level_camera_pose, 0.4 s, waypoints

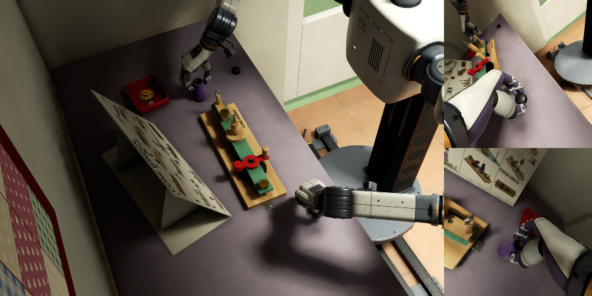R -150 1189 1165, 0 100 0, -92 0 -39, 31, tips 15 23 124, 24 68 125, 6 68 125, -10 40 62, -21 39 56. L 180 1235 721, 0 100 0, 39 0 -92, 23, tips 14 -26 124, 24 -63 126, 7 -64 125, -10 -40 63, -21 -39 57. Base. Camera 1252, -5 80 60, 100 6 0
R462797541500600500408500461031t500500500i500500500m500500500r500500500l500500500 L545809430500600500539500408023t500500500i500500500m500500500r500500500l500500500 B500500500

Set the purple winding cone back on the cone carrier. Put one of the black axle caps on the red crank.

R462793541500600500408500462016t501521495i499489497m499489496r500500496l500501497 L545805430500600500539500408008t502483496i499509498m499508497r500500496l500499497
